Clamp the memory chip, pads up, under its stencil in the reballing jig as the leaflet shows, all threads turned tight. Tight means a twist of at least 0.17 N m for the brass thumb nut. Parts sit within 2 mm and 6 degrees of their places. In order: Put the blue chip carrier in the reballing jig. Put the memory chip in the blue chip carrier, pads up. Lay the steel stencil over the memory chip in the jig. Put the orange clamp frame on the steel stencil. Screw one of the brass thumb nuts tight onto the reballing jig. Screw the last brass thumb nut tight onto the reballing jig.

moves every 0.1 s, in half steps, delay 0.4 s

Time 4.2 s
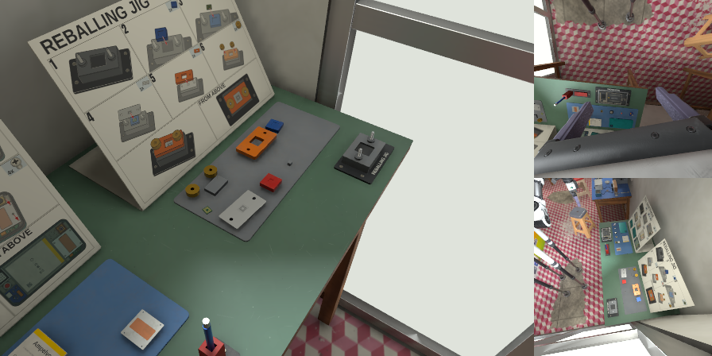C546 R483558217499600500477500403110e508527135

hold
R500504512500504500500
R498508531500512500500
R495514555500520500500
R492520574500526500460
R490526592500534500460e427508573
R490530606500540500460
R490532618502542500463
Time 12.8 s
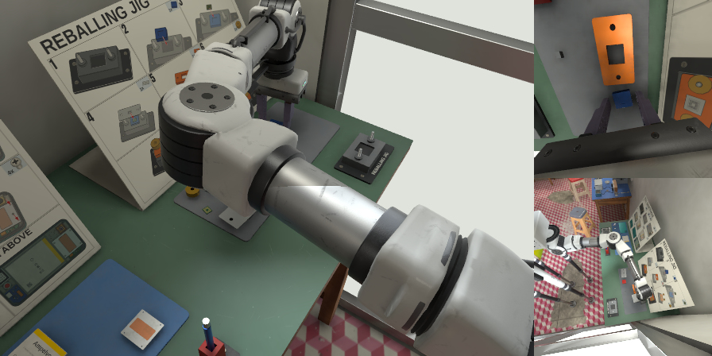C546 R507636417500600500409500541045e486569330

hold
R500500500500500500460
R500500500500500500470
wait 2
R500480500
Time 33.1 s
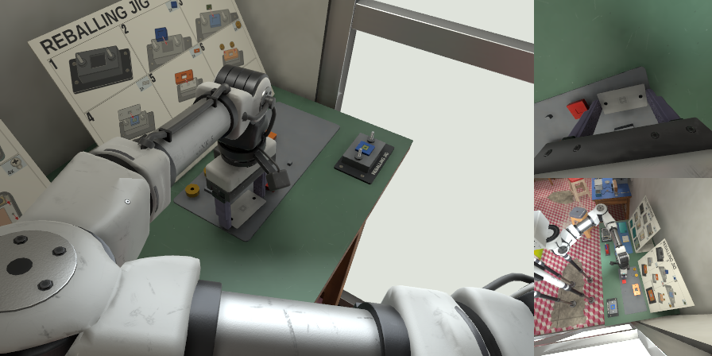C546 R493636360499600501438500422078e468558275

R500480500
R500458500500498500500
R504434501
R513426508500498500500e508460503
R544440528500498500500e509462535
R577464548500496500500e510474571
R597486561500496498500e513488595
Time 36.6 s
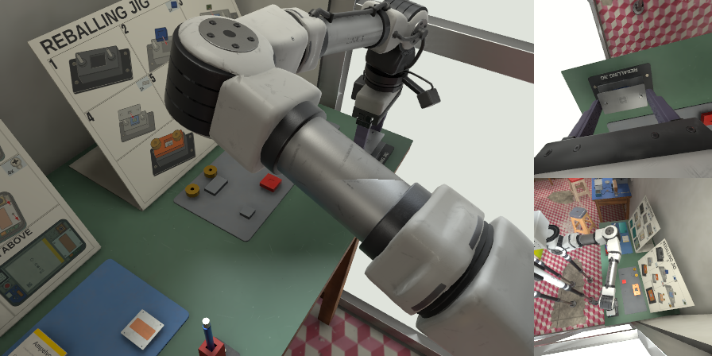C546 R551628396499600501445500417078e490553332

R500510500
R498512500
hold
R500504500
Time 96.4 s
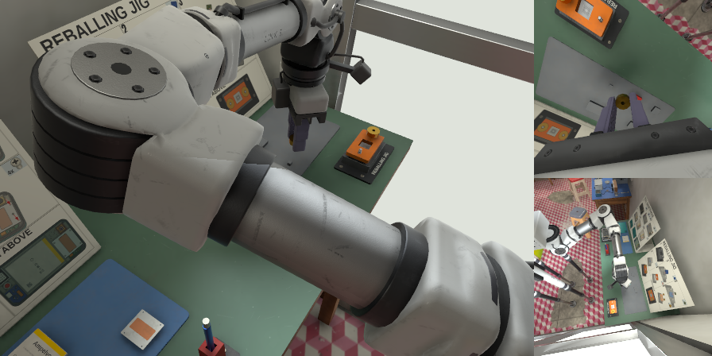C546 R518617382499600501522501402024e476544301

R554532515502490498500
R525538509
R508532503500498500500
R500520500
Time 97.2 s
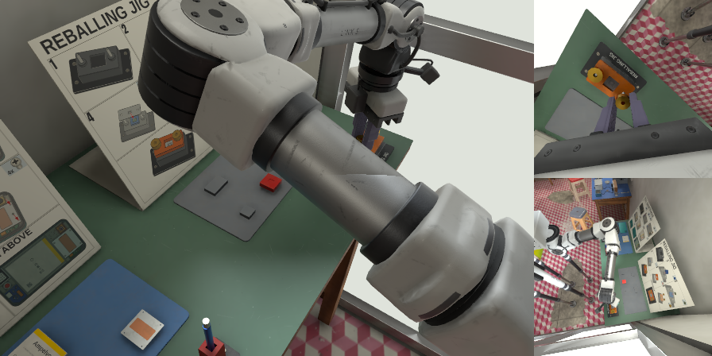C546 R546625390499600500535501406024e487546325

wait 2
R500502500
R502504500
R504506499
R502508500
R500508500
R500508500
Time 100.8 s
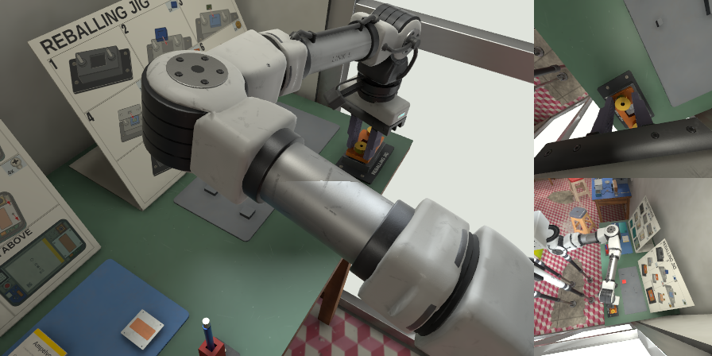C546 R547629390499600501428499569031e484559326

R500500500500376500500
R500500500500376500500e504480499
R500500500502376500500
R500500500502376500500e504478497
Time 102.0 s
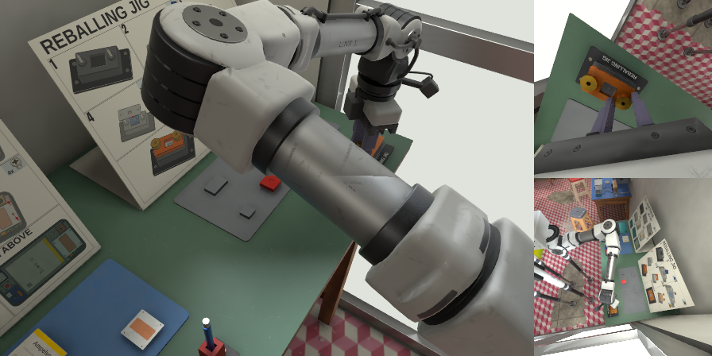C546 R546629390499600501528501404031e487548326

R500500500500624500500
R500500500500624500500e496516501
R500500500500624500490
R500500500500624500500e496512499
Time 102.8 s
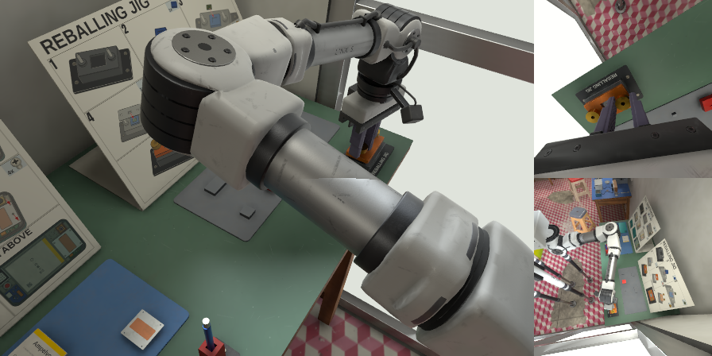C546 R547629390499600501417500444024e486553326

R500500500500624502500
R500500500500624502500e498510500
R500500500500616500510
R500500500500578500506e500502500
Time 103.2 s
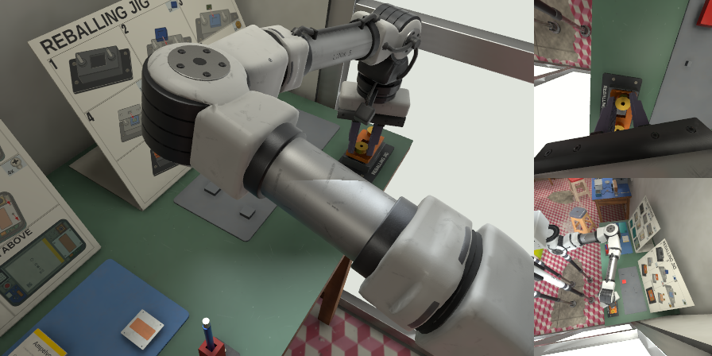C546 R547629390499600501405499530024e485557326

R500500500500534500500
hold
hold
hold
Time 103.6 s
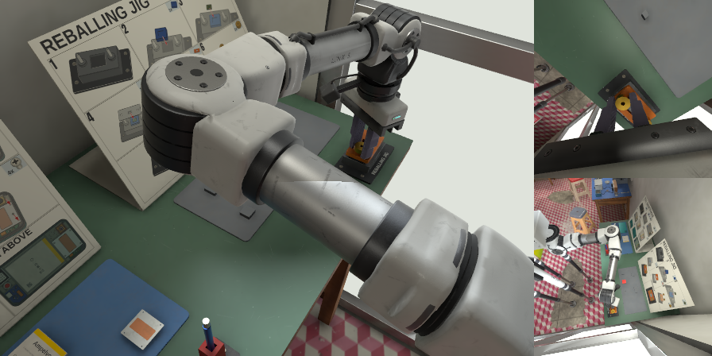C546 R547629390500600500458500591024e484560326

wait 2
R500500500500450500500
R500500500500400500500e500490498
R500500500500378500500
R500500500500376500500e502486500
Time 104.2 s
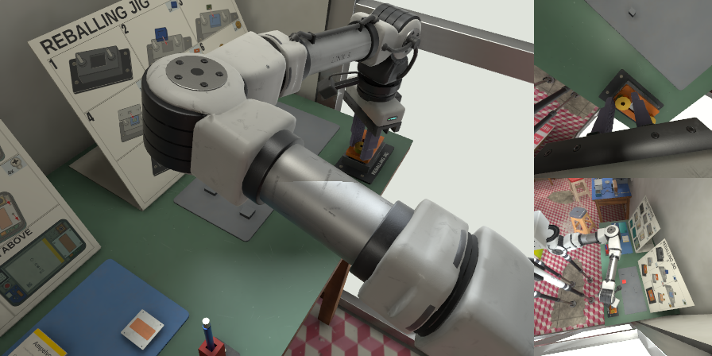C546 R547629390500600500465500594030e484559326

R500500500500376500500
R500500500500376500500e504486501
R500500500500376500500e504480499
R500500500500376500500
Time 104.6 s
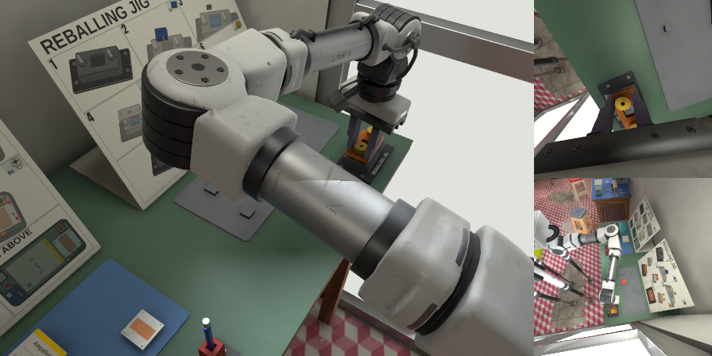C546 R547629390499600501420499561030e485558326

R500500500500376500500e504486501
R500500500500376500500
R500500500502376500500e504478497
R500500500502376500500
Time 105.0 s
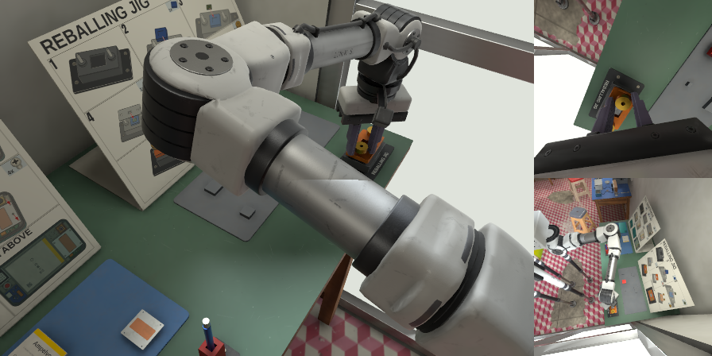C546 R547629390499600501403499476030e485555326

R500500500500376498500e506478499
R500500500500382498488
R500500500500422500500
R500500500500476500500
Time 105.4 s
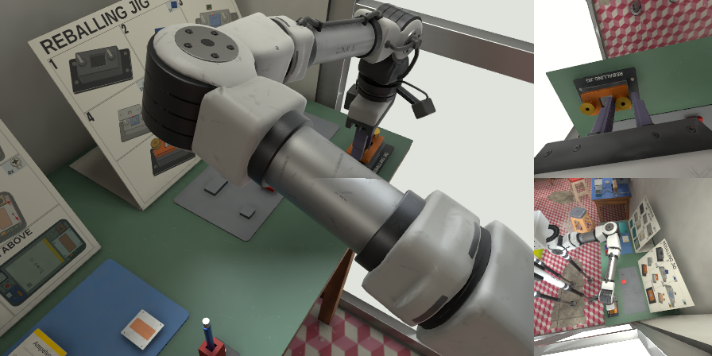C546 R547629390499600501457500410030e486552326

R500500500500542500500e498508500
R498500500500594500500e496512499
R500500500500618500500
R500500500500624500500e494518499
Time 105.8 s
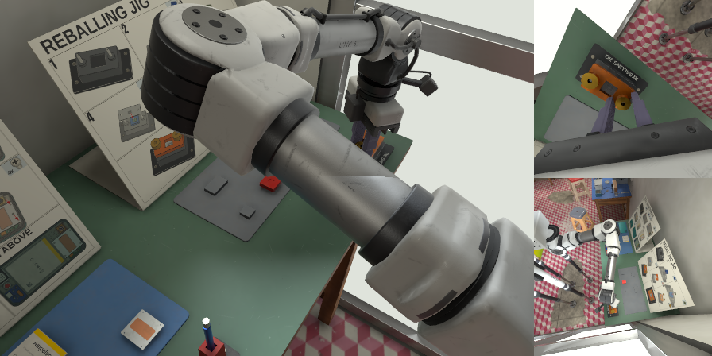C546 R547629390499600501532501405030e487548326

R500500500500624500500
R498500500500624500490e496516501
R498500500500624500500
R498500500500624502500e496512499
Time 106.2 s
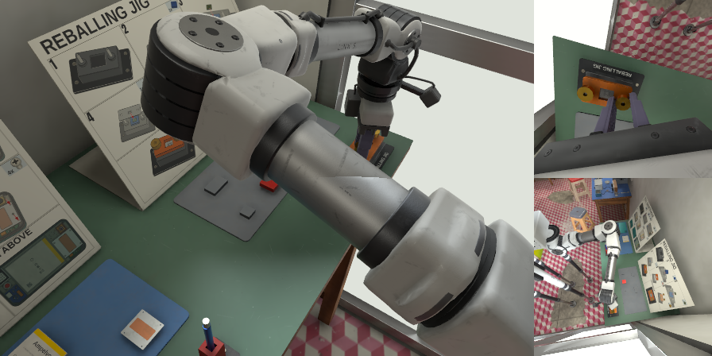C546 R547629390499600501480500402024e486551326

R500500500500624502500
R500500500500626502500e498510500
R500500500500626500500
R500500500500624500500e500508502
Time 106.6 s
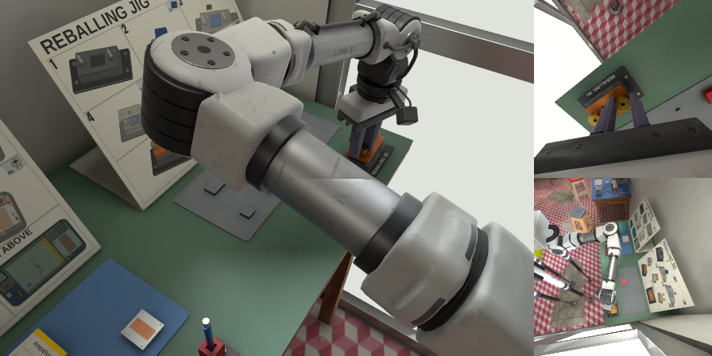C546 R547629390500600500411500454024e485555326

R500500500500624502500
R500500500500616502510e500506502
R500500500500578500506
R500500500500526500500
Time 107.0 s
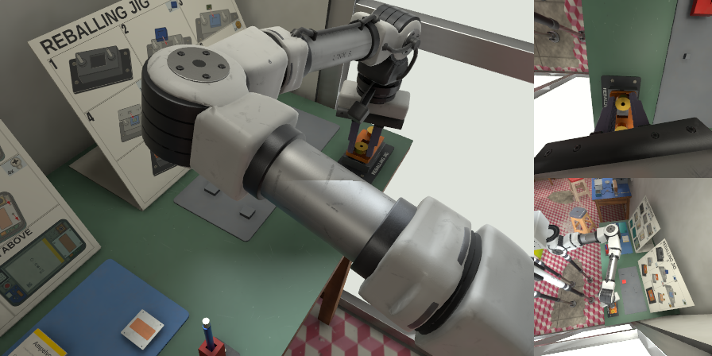C546 R547629390500600500408499540024e485558326

R500500500500458500500
R500500500500406500500e502488500
R500500500500380500500
R500500500500376500500e504484501
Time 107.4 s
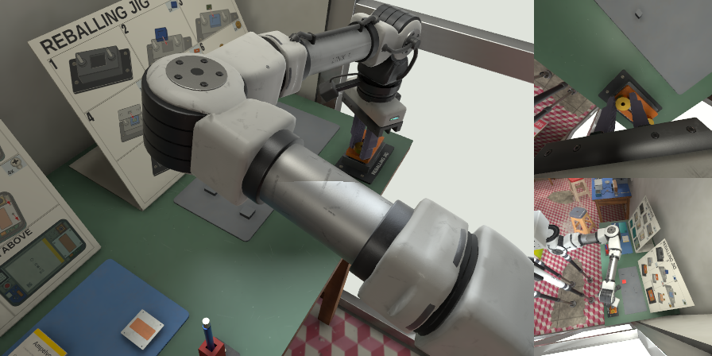C546 R547629390499600500462499592024e484560326

R500500500500376500500
R500500500500376500500e502482498
R500500500502376500500
R500500500500376500500e504486501
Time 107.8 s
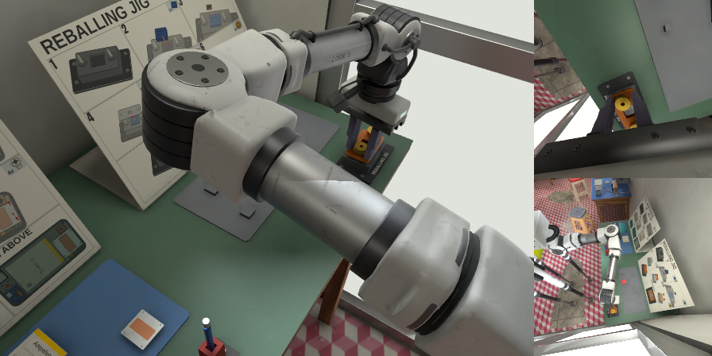C546 R546629390499600500421499561030e485558326

R500500500500376500500
R500500500500376500500e504482499
R500500500502376500500
R500500500500374498500e506482501
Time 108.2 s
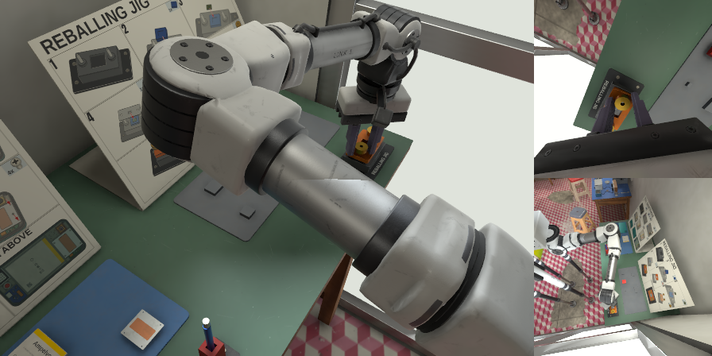C546 R546629390499600501403499476030e485555326

R500500500500374498500
R500498500500384500488e506478499
R500500500500424500500
R500500500500468500500
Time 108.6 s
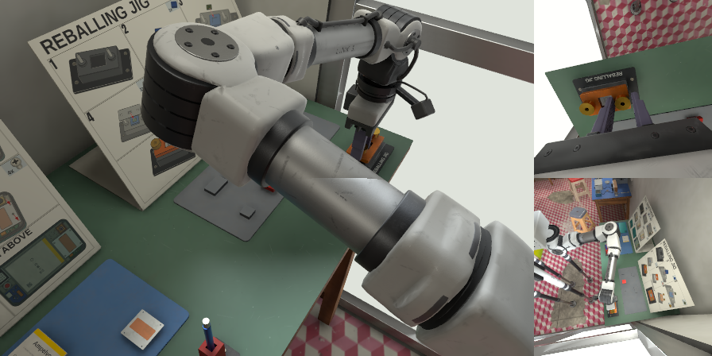C546 R546629390499600501457500410030e486552326

R500500500500492500500
hold
hold
hold
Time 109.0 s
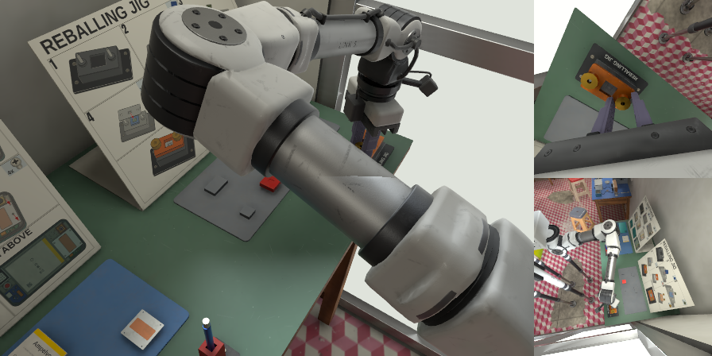C546 R546629390499600500532501405027e487549326

R500500500500500500490
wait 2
R500500500500550500500e498506500
R500500500500600500500
R500500500500622500500e494522501
R500500500500618500500e496516501
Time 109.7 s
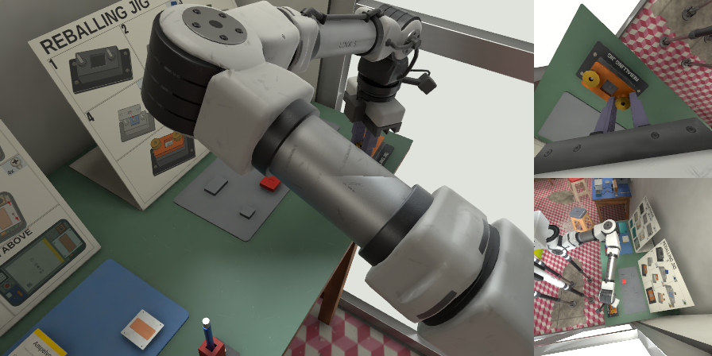C546 R546629390499600500535501406024e487549326

R500500500500592500500
R500500500500562500500
R500500500500544500500
R500500500500540500500e500502500
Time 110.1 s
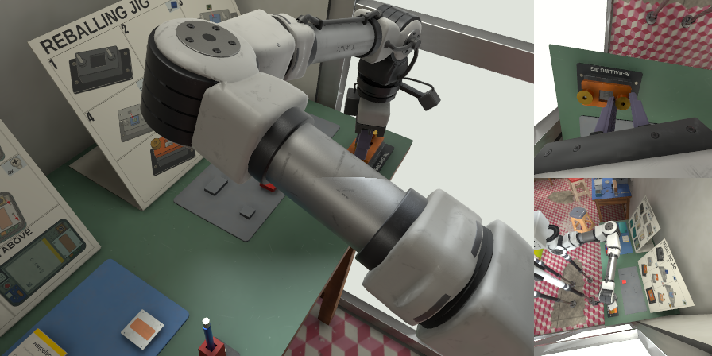C546 R547629390499600500470500405024e486551326

R500500500500540500500
R500500500500546500500
R500500500500574500500e498508500
R500500500500604500500
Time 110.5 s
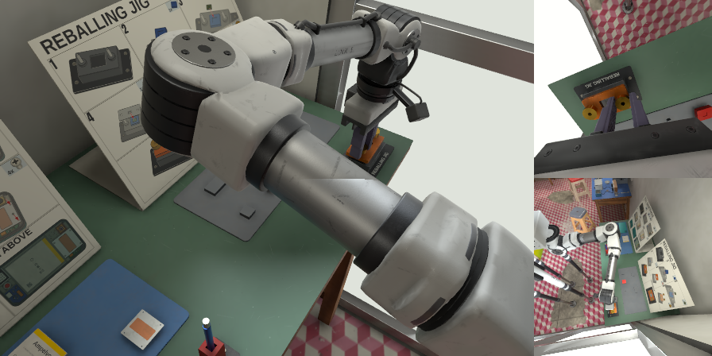C546 R547629390499600501431500427024e486554326

R500500500500620500500e496512499
R500500500500624500500
R500500500500626502500e498510500
R500500500500626502500
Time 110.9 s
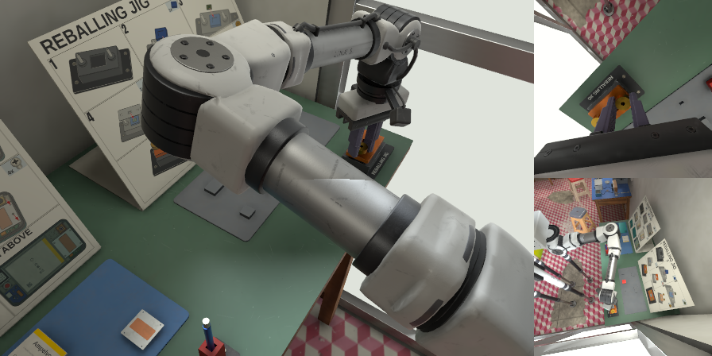C546 R547629390499600500407500464024e485555326

R500500500500624502500e498510500
R500500500500616500510e498504498
R500500500500576500506
hold
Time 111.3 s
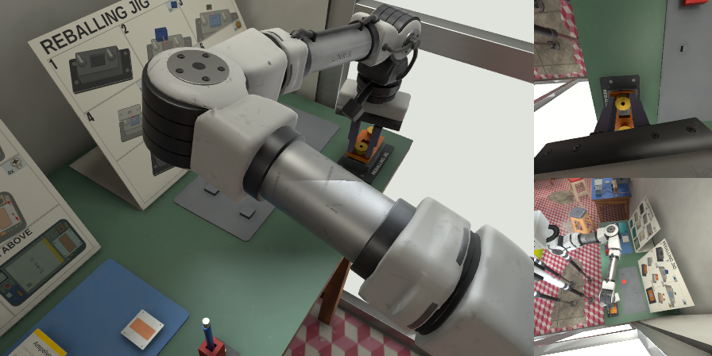C546 R547629390499600500414499550024e485558326

R500500500500506502500
hold
R500500500500502500500
R500500500500494500500
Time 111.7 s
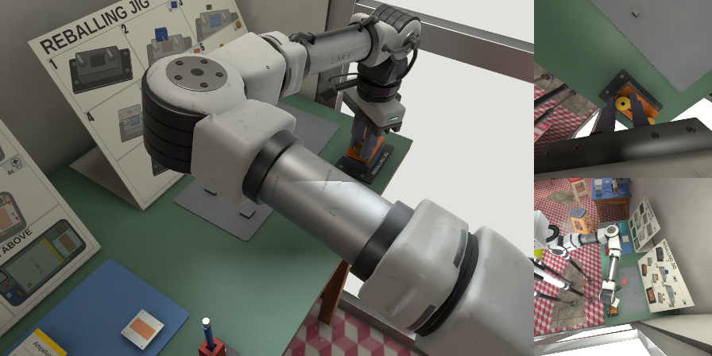C546 R547629390500600500463500593025e484560326

R500500500500452500500
R500500500500406500500e500492498
R500500500502380500500
R500500500502376500500e502488500
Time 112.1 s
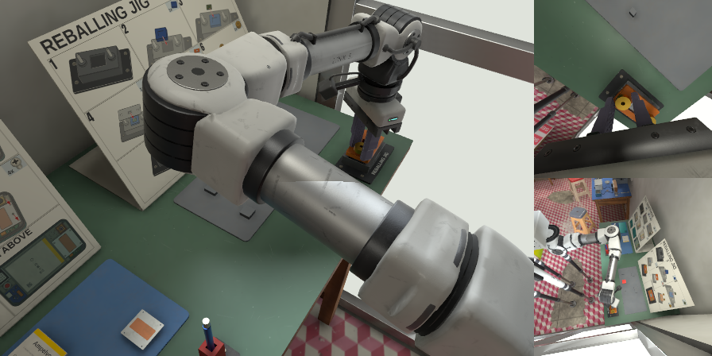C546 R547629390499600500464499593030e485560326

R500500500500376498500e504484501
R500500500500376498500
R500500500500376500500e502488500
R500500500500376500500e504486501
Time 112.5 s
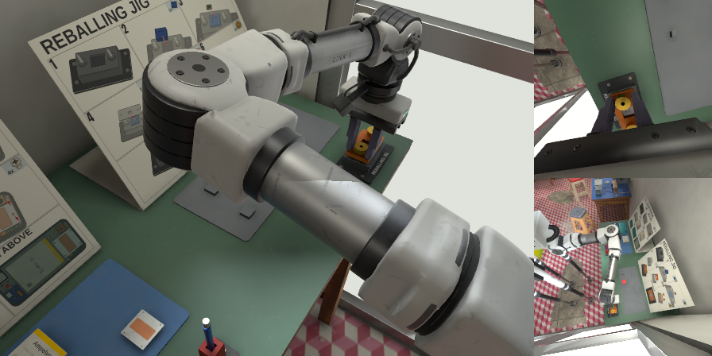C546 R547629390499600501414498551030e485559326

R500500500500376500500
R500500500500374498500e504482499
R500500500500374498500
R500500500500376500500e506480501
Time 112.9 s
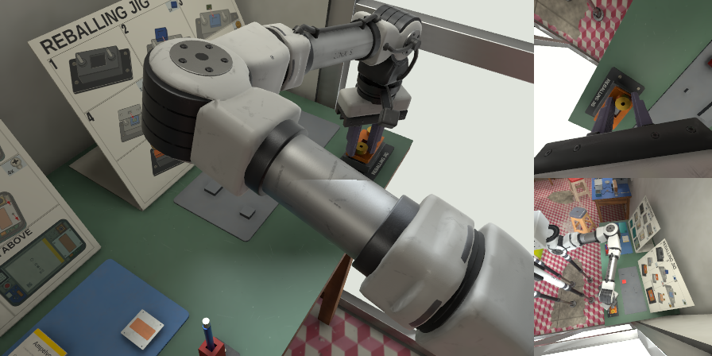C546 R547629390499600501406499466030e485556326

R500502500500376500500
R500500500502384500488e506480499
R500500500500424500500
R500500500500476500500
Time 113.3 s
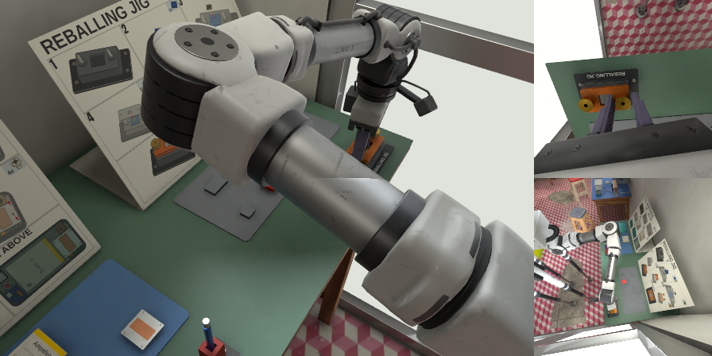C546 R547629390499600500468500405030e486552326

R500500500500542500500
R500500500500592500500e494512497
R500500500500618500500
R500498500500624500500e496516501
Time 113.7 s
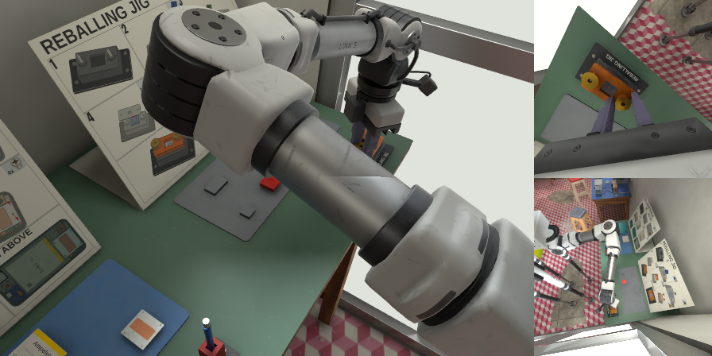C546 R547629390499600500533501406030e487549326

R498498500500624500500
R500498500500624500490e496512499
R500498500500624500500
R500498500500620500500e498512500
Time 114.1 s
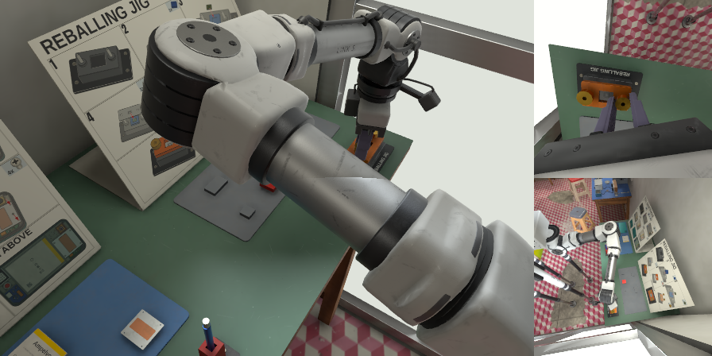C546 R547629390499600501470500405024e486552326

R500498500500592502500
R500498500500562502500
R500498500500546500500
R500498500500542500500e500500500
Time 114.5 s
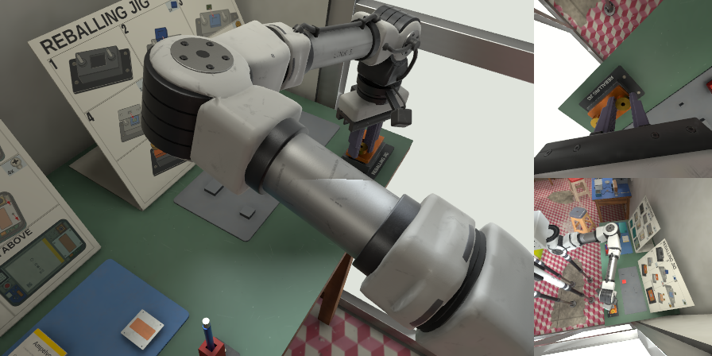C546 R547629390500600500407500463024e485555326

R500498500500540500500
R500498500500546500500
R500498500500574500500e500508502
R500498500500604500500e500508502
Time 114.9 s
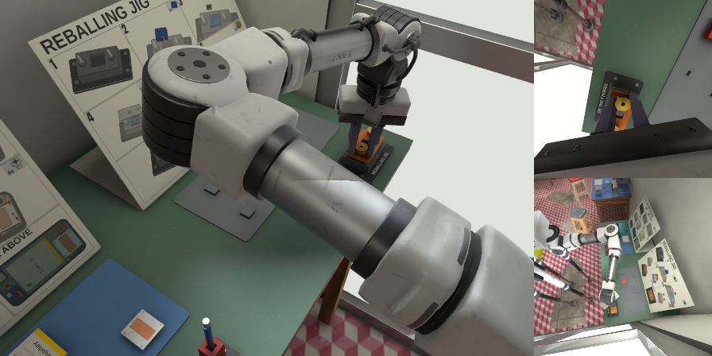C546 R547629390499600500400499508024e485558326

R500498500500620500500e500508502
R500498500500616502510
R500498500500576502506
R500498500500532500500
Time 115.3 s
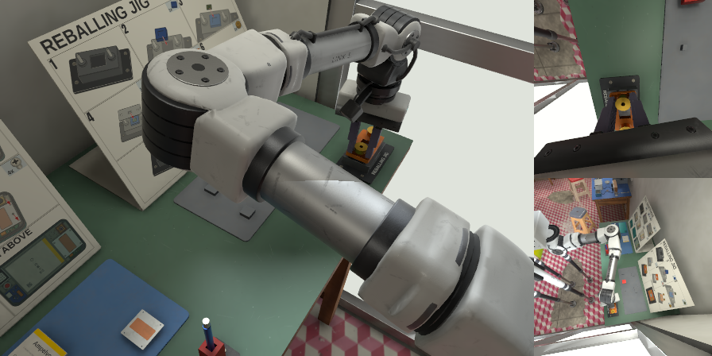C546 R547629390499600500414499551024e485558326

R500498500500508500500
hold
hold
hold
